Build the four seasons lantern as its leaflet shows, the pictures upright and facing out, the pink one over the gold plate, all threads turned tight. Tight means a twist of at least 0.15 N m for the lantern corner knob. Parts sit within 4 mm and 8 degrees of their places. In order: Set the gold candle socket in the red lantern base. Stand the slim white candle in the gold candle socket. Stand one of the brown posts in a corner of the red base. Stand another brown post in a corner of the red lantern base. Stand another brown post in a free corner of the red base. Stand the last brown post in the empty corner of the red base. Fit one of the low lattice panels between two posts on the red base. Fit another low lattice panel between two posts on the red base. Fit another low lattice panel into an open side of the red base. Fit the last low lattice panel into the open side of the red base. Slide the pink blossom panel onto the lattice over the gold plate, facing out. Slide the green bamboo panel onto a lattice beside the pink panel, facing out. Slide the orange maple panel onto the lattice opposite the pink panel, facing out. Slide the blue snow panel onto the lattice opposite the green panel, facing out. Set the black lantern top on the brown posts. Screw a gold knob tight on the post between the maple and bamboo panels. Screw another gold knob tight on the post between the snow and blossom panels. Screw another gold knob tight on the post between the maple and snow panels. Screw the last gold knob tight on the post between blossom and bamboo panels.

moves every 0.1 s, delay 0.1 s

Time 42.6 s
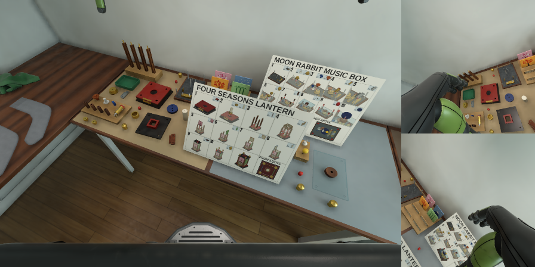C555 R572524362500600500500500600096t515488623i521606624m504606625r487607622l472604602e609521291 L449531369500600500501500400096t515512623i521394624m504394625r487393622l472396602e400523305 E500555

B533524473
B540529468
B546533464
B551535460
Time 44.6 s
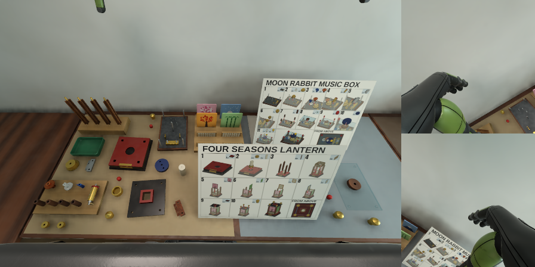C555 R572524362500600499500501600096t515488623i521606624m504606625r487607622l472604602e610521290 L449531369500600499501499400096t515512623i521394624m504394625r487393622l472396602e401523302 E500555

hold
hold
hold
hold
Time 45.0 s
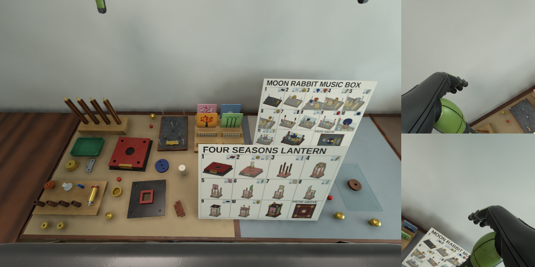C555 R572525362500600499500501600096t515488623i521606624m504606625r487607622l472604602e611521289 L450532369500600499501499400096t515512623i521394624m504394625r487393622l472396602e401523301 E500555

hold
Li501500500r500505501
Lm501500500r500528499l501515506
Li502500500m502500500r501560478l505546502
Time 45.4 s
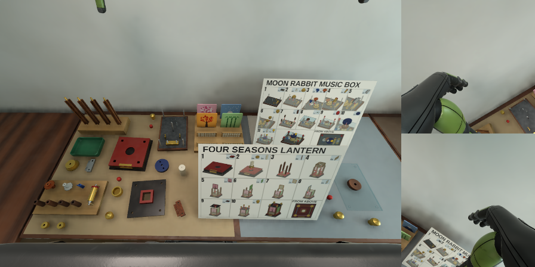C555 R572525362500600499500501600096t515488623i521606624m504606625r487607622l472604602e611521289 L449531369500600499501499400096t515512623i521394624m504394625r488394622l472396602e401523302 E500555

Lr502557452l507562477
Lr504531448l506545453
Lr502506469l503516461
Lr500500489l500500480
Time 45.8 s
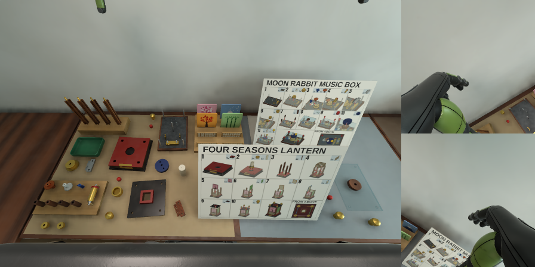C555 R572525362500600499500501600096t515488623i521606624m504606625r487607622l472604602e611521289 L450531369500600499501499400096t515512623i523395624m506394625r490460577l478461581e401523302 E500555

Lr500500498l500499494
L499499499500504500500r500500499
L500499499500515500500
L499498499500525500500l501500499
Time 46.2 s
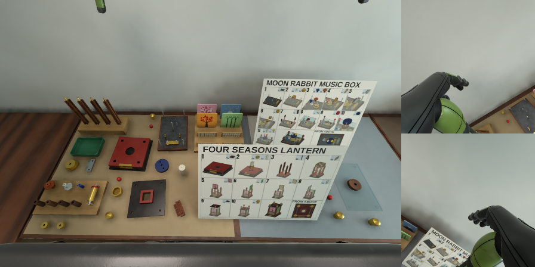C555 R572525362500600499500501600096t515488623i521606624m504606625r487607622l472604602e611521289 L450531369500600499495499400096t515512623i523394624m506394625r490460566l478461560e400524301 E500555

R499499499 L499497499500528500500
L499498498500524500500
L500499498501514500500
hold
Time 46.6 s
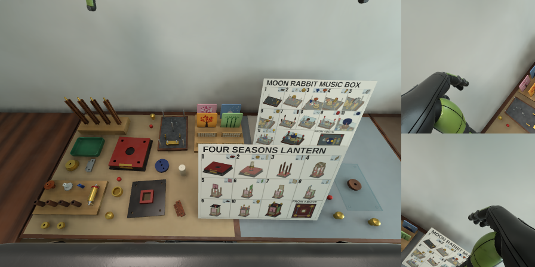C555 R572525362500600499500501600096t515488623i521606624m504606625r487607622l472604602e611521289 L450531369499600499460499408096t515512623i523394624m506394625r490460566l479461560e399526302 E500555

hold
hold
L499499499
Lt500497501i500504501m500504500
L497506494499505499500t500488501i500515501m500512500
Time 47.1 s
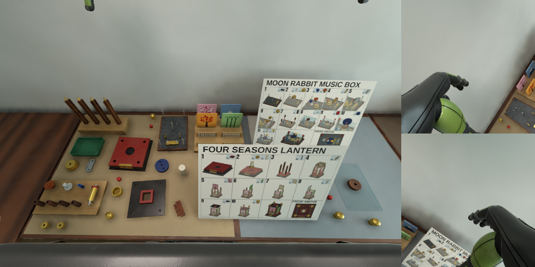C555 R572525362500600499500501600096t515488623i521606624m504606625r487607622l472604602e611521289 L449531369499600500459499409096t515512623i523395624m506394625r490460566l479461560e399526302 E500555

L495516487499513499500m500512500
L492521484500517499500t500488500i501511500m500512500
L492522484500518499500t500489500i501510500m500512500
L492522485499518499500t500494500i500505500m500510500
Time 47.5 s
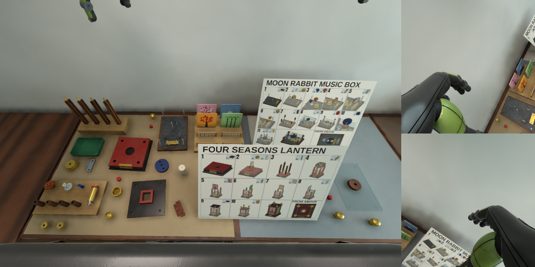C555 R572525362500600499500501600096t515488623i521606624m504606625r487607622l472604602e611521289 L447538364500600499443499418073t515498624i524411626m506409625r490460566l479461560e392534298 E500555

L493523485499518499500t500494500i500504500m500505500e488515492
L494522485499517499500t500498500i500501500m500501500
L494522485499517499500t500484499i499508499m500506499r500500498l500500498
L494522485499517499500t500496500i500502500m500502500r499500500l500500499
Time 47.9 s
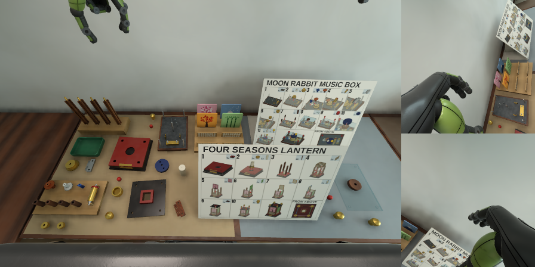C555 R572525362500600499500501600096t515488623i521606624m504606625r487607622l472604602e611521289 L445547359501600498425499434060t515491624i524416626m506416625r490460566l479461560e388539295 E500555

L494523485499518500500t500501500i500499500m501500500r500500501l500500501
L494523486499518500500r500500501l500500501
L494522486498517499500m500499500
L494522485498517499500
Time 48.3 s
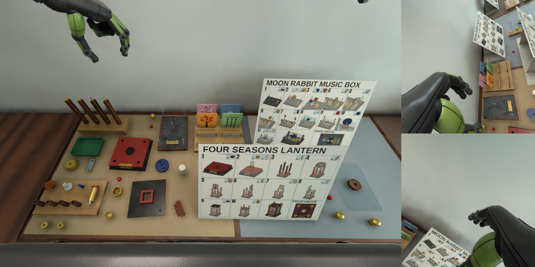C555 R572525362500600499500501600096t515488623i521606624m504606625r487607622l472604602e611521289 L442558352501600496409499458055t515488624i524418625m507418625r490460566l479461560e384547292 E500555

L494522485499518500500
L494522485499518500500
L494522486499517500500
L494523486499517500500e498507497
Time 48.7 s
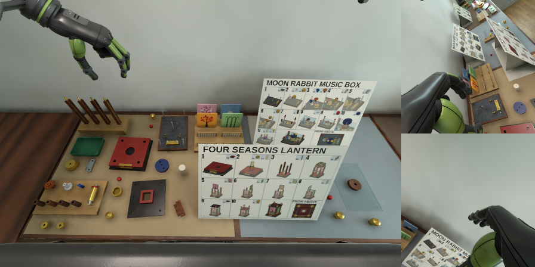C555 R572525362500600499500501600096t515488623i521606624m504606625r487607622l472604602e611521289 L440568346500600494401499484056t515489624i524418625m506418625r490460566l479461560e383552290 E500555

L494523485498518500500
L494522485498518500500
L494523485499517501500
L494523485499517501500
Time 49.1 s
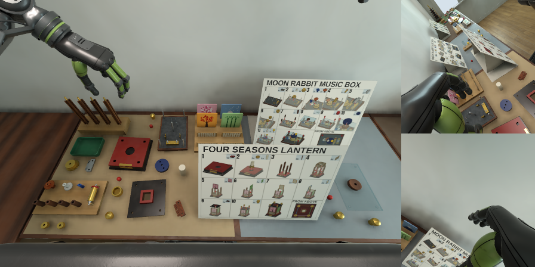C555 R572525362500600499500501600096t515488623i521606624m504606625r487607622l472604602e611521289 L437578340499600492400499510056t515489624i524418625m506418625r490460566l479461560e382555288 E500555

L494522485499518501500
L495522486499517500500
L495523485499517500500
L494523485498518501500
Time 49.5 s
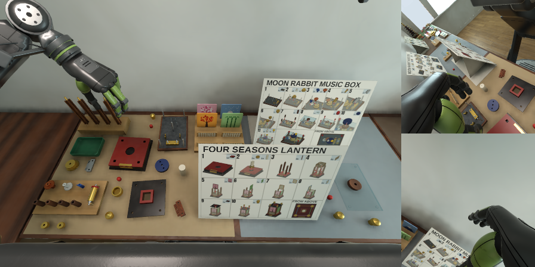C555 R572525362500600499500501600096t515488623i521606624m504606625r487607622l472604602e611521289 L434588335496600491406499535056t515489624i524418625m506418625r490460566l479461560e382560288 E500555

L494522485499518501500
L495522485499517501500
L494523485499517501500
L494522485499518501500e502505501
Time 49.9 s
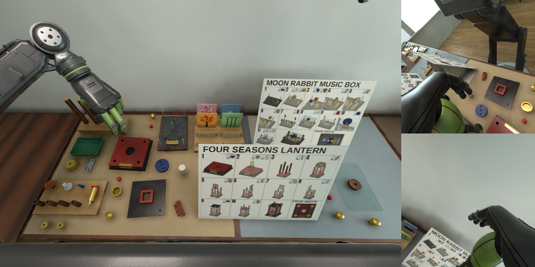C555 R572525362500600499500501600096t515488623i521606624m504606625r487607622l472604602e611521289 L432598328492599491419499558056t515489624i524418625m506418625r490460566l479461560e383563287 E500555

L495522485499518501500e501501501
L495522486499517501500e500499500
L494523485499517501500e500502499
L494522485500517501500e501501501
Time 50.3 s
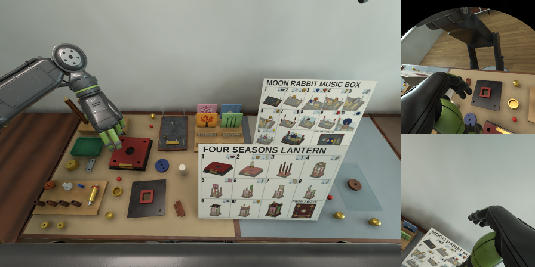C555 R572525362500600499500501600096t515488623i521606624m504606625r487607622l472604602e611521289 L429607323489599491434499576056t515489624i524418625m506418625r490460566l479461560e383564287 E500555

L494523485500518502500e501501501
L495523486500518502500e501501501
L495523485499517501500e501501501
L495522486499517501500e501501501
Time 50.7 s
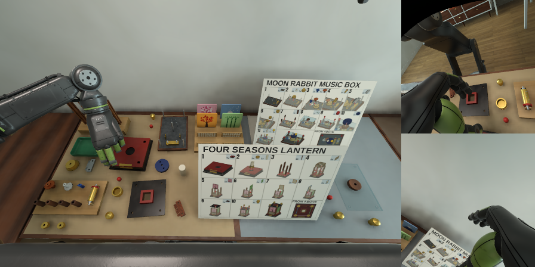C555 R572525362500600499500501600096t515488623i521606624m504606625r487607622l472604602e611521289 L426619317485599495459499591056t515489624i524418625m506418625r490460566l479461560e383564286 E500555

L494522486500517501500e501501501
L495523486500518501500
L495523486500517502500
L495524485500517502500
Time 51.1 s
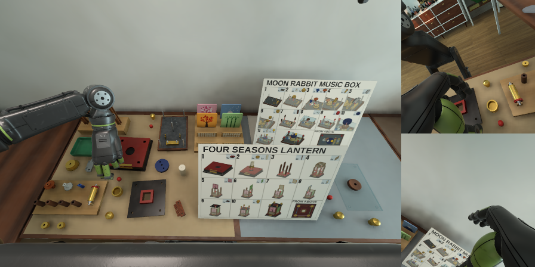C555 R572525362500600499500501600096t515488623i521606624m504606625r487607622l472604602e611521290 L424629311482598498484499599056t515489624i524418625m506418625r490460566l479461560e383566286 E500555

L495523486500518501500
L495523487500518501500
L495524487500518501500
L495524488500517501500
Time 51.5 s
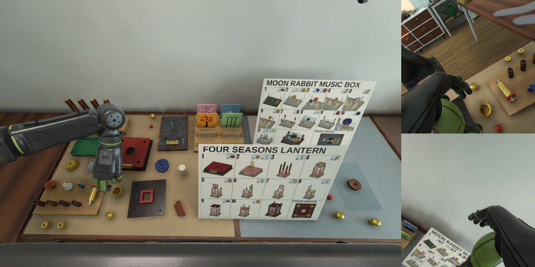C555 R572525362500600499500501600096t515488623i521606624m504606625r487607622l472604602e611521290 L422638307481598502507499600056t515489624i524418625m506418625r490460566l479461560e384569286 E500555

L495525488500517502500
L496524490501517502500
L497523491501516501500
L499515495501511500500
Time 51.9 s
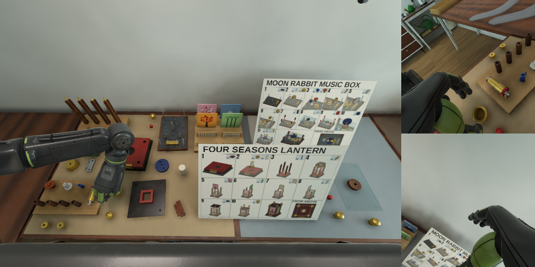C555 R572525362500600499500501600096t515488623i521606624m504606625r487607622l472604602e611521290 L420649302480598507533500595056t515489624i524418625m506418625r490460566l479461560e385573286 E500555

hold
hold
hold
L499499499
hold
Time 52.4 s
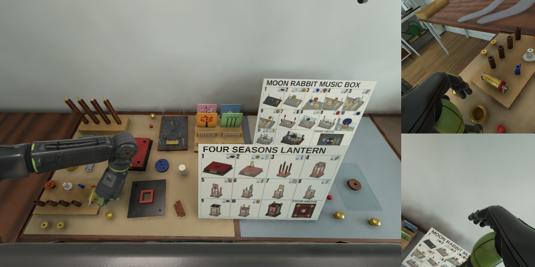C555 R572525363500600499500501600096t515488623i521606624m504606625r487607622l472604602e611521290 L420653301480598510542499591056t515489624i524418625m506418625r490460566l479461560e386575285 E500555

L499499498
hold
hold
L499499499
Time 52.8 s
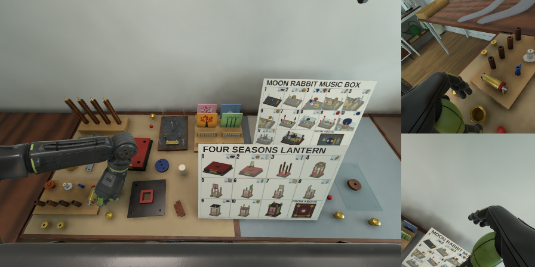C555 R572525362500600499500501600096t515488623i521606624m504606625r487607622l472604602e611521290 L419653301480598510541499591056t515489624i524418625m506418625r490460566l479461560e386575285 E500555

hold
hold
L500506501499500500500
L500514503
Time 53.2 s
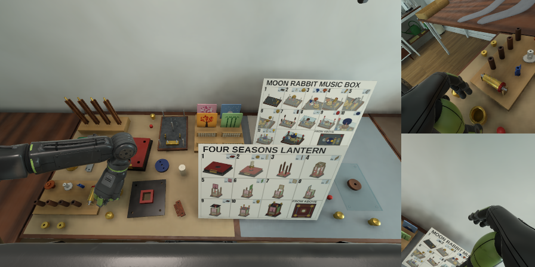C555 R572525363500600499500501600096t515488623i521606624m504606625r487607622l472604602e611521290 L419654301480598509541499591056t515489624i524418625m506418625r490460566l479461560e386575286 E500555

L500519502499500501500
L500519501
L500512500500500500500
hold
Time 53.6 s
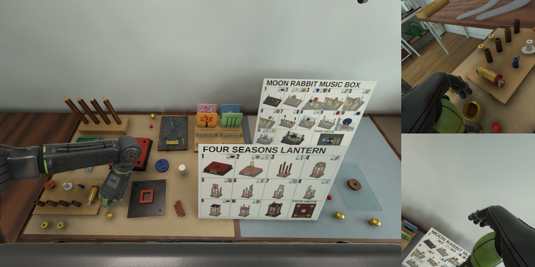C555 R572525362500600499500501600096t515488623i521606624m504606625r487607622l472604602e611521290 L419661302480598508541501591056t515489624i524418625m506418625r490460566l479461560e389579287 E500555

hold
L500499499t500496500i500504500m500503500
Lt500494500i500505500m500505500
Li500505500m500505500
Lt500496500i500505500m500505500
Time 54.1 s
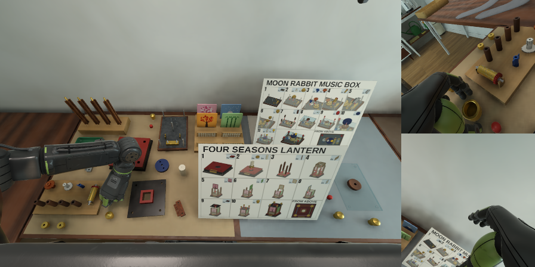C555 R572525362500600499500501600096t515488623i521606624m504606625r487607622l472604602e611521290 L419662302480598508541501591048t515485624i524422625m506422625r490460566l479461560e389579287 E500555

Lt500496500i500505500m500505500
Lt500496500i500505500m500505500
Lt500496500i500505500m500505500
Lt500496500i500505500m500505500
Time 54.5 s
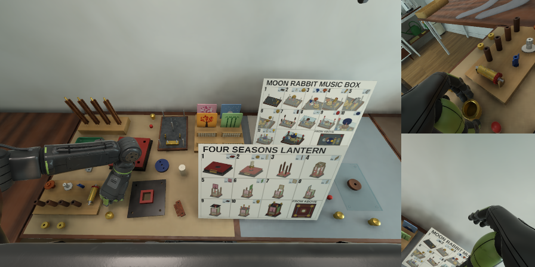C555 R572525362500600499500501600096t515488623i521606624m504606625r487607622l472604602e611521290 L419662302480598508541501591037t515480624i524428625m506428625r490460566l479461560e389579287 E500555

Lt500496500i500505500m500505500
Lt500501500i500505500m501500500
Lt500498500i500501500m500501500
Lt500492498i500502499m500503499r500500499l500500499
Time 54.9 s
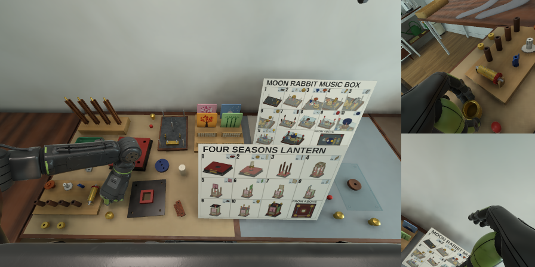C555 R572525362500600499500501600096t515488623i521606624m504606625r487607622l472604602e611521290 L419662302480598508541501591033t515479625i524433626m507431625r490460566l479461560e389579287 E500555

Lt501485497i499504498m500506498r500500497l501500497
Li499505498m500506498
Li499506499m500507498r500500497l501499497
L500495499r500500497l501500497
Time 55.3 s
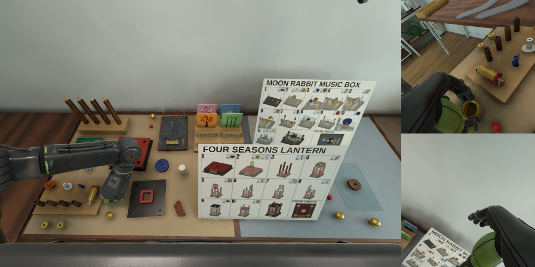C555 R572525362500600499500501600096t515488623i521606624m504606625r487607622l472604602e611521290 L419662302480598508541501591030t515477624i524432625m507431625r490460564l479461557e389579287 E500555

L500489499i499507499r500500497l500500498
L500490499t501487497r500500497l500500498
L500495499t501486497r500500497l500500498
Ll500499498
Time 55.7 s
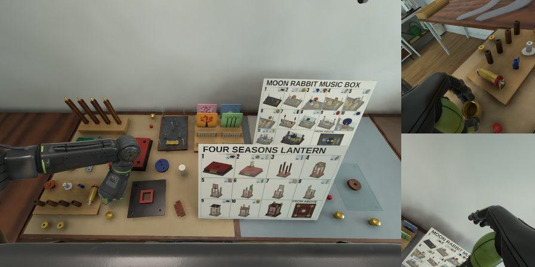C555 R572525362500600499500501600096t515488623i521606624m504606625r487607622l472604602e611521290 L419659302480598508541501591030t515477624i524433625m507431625r490460560l479461554e388578286 E500555

Lm499507497r500499498l500499498
hold
hold
Lm500507498r499499499l500499499
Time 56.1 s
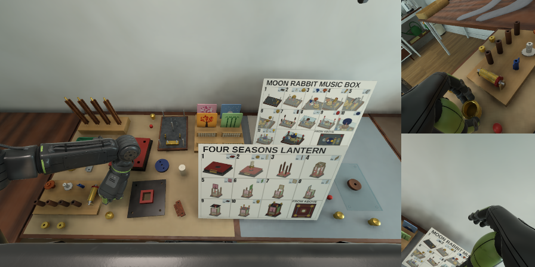C555 R572525362500600499500501600096t515488623i521606624m504606625r487607622l472604602e611521290 L419659302480598508541501591030t515477624i523433625m506432625r490459557l479460552e388578286 E500555

L501499500
hold
Lr500498499
hold
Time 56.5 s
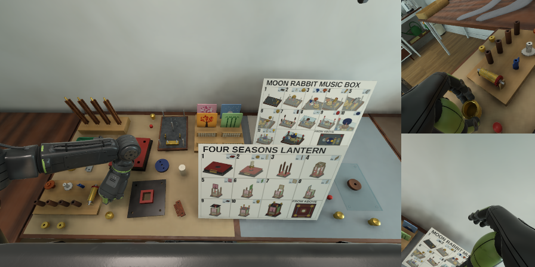C555 R572525362500600499500501600096t515488623i521606624m504606625r487607622l472604602e611521290 L419659302480598508541501591030t515477624i523433625m506432625r490457556l478459551e388578287 E500555

hold
L500494500500493500500
L500489502500485500500
L500487503500482500500
L500488505500482500500
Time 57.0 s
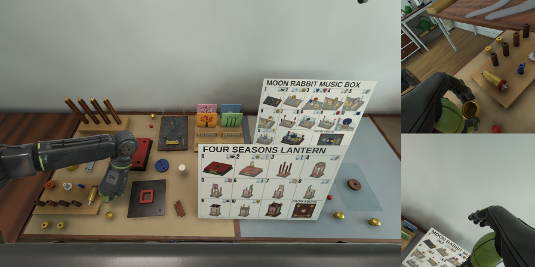C555 R572525362500600499500501600096t515488623i521606624m504606625r487607622l472604602e611521290 L419655303479598505525501597030t515477624i523433625m506432625r490457556l478459551e387577286 E500555

L501489506500482500500e498493502
L501489507500482500500
L501490508500482499500
L500490508500482499500
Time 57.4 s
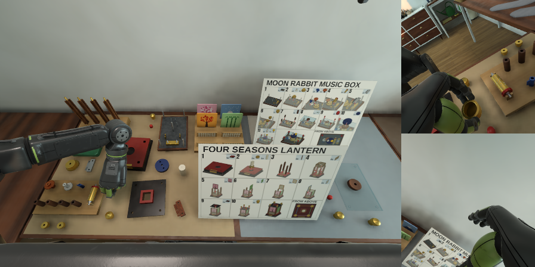C555 R572525362500600499500501600096t515488623i521606624m504606625r487607622l472604602e611521290 L420651306479598499499501600030t515477624i523433625m506432625r490457556l478459551e386574286 E500555

L500491508500482500500
L501491509500483500500
L501492509500483500500
L501492510500482500500
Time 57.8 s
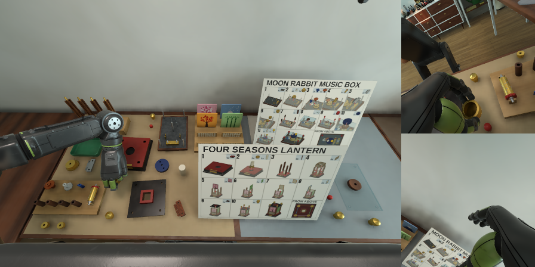C555 R572525362500600499500501600096t515488623i521606624m504606625r487607622l472604602e611521290 L420648310479598494476501597030t515477624i523433625m506432625r490457556l478459551e385574286 E500555

L501493510500482500500
L501493510500482500500
L501493509500483500500
L501493510500483500500
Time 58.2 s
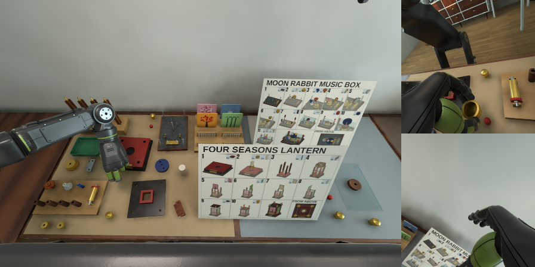C555 R572525362500600499500501600096t515488623i521606624m504606625r487607622l472604602e611521289 L421645314482598488451501587030t515477624i523433625m506432625r490457556l478459551e385573285 E500555

L500493510500482500500
L500493510500482500500
L501493510500482500500
L501494511501482500500
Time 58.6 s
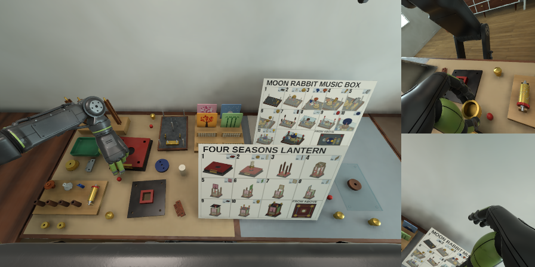C555 R572525362500600499500501600096t515488623i521606624m504606625r487607622l472604602e611521289 L421642319486598483427501569030t515477624i523433625m506432625r490457556l478459551e384572284 E500555

L501494510501483500500e497494499
L501494510500483500500e498495500
L501494511500482500500
L500495510500482500500
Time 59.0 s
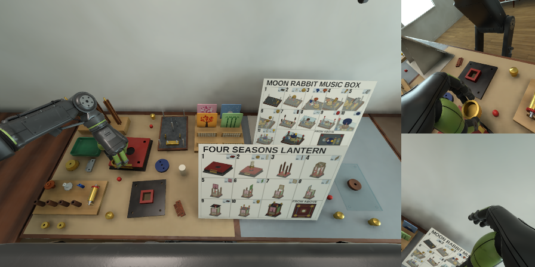C555 R572525362500600499500501600096t515488623i521606624m504606625r487607622l472604602e611521289 L422641323490598480414501551030t515477624i523433625m506432625r490457556l478459551e383571284 E500555

L500494510500482500500
L501494511500482500500
L501495511500483500500
L501496511500483500500
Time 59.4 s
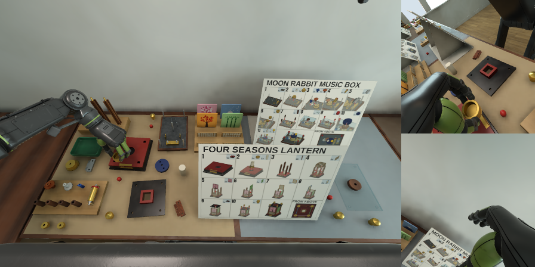C555 R572525362500600499500501600096t515488623i521606624m504606625r487607622l472604602e611521289 L422639329496597478403501523030t515477624i523433625m506432625r490457556l478459551e381571281 E500555

L501497511500482500500
L501498511500482500500
L501498511501482500500
L501498510501482500500
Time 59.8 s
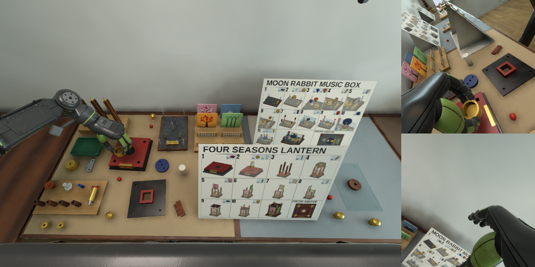C555 R572525362500600499500501600096t515488623i521606624m504606625r487607622l472604602e611521289 L423638334502597478400501496030t515477624i523433625m506432625r490457556l478459551e380571279 E500555

L501500510500483500500
L501502510500483500500e498498497
L501504510500482500500e497497496
L501505509501482500500
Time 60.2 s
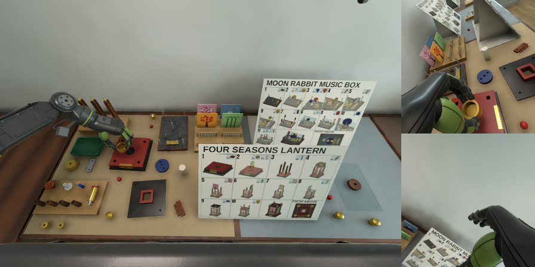C555 R572525362500600499500501600096t515488623i521606624m504606625r487607622l472604602e611521289 L423639339507597479405501470030t515477624i523433625m506432625r490457556l478459551e378570277 E500555

L501507507500483500500
L500508506500482500500
L500509504500482500500
L500510502501483500500
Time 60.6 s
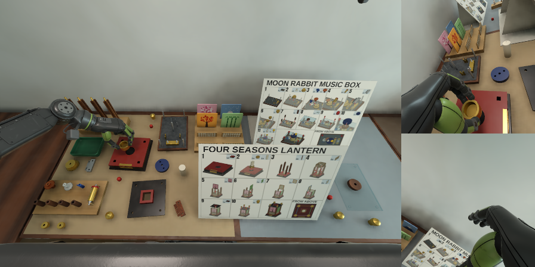C555 R572525362500600499500501600096t515488623i521606624m504606625r487607622l472604602e611521289 L424643342513597481416500446030t515477624i523433625m506432625r490457556l478459551e377570274 E500555

L500510502501483500500
L501511501500482500500
L500511500500482500500
L500510499500483500500
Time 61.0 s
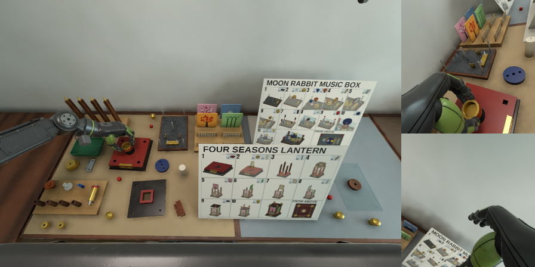C555 R572525362500600499500501600096t515488623i521606624m504606625r487607622l472604602e611521290 L424648343517597485433500426030t515477624i523433625m506432625r490457556l478459551e375571270 E500555

L500505499500490500500
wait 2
L501499499
hold
L501502500
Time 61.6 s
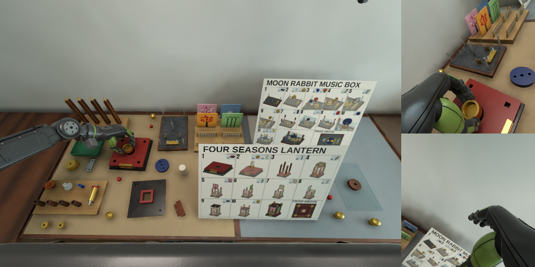C555 R572525362500600499500501600096t515488623i521606624m504606625r487607622l472604602e611521290 L424650343518597486440500420030t515477624i523433625m506432625r490457556l478459551e375570269 E500555

L501505500
L501506500
L501505500
L500503500
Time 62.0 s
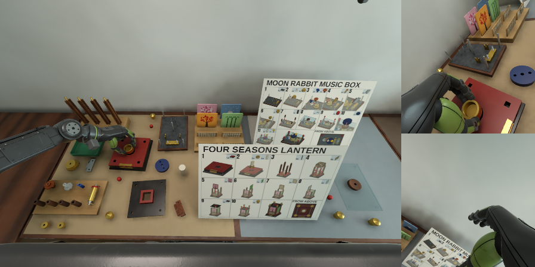C555 R572525362500600499500501600096t515488623i521606624m504606625r487607622l472604602e611521290 L424652344518597486440500420030t515477624i523433625m506432625r490457556l478459551e376572270 E500555

hold
hold
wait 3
L500500499
L500504499
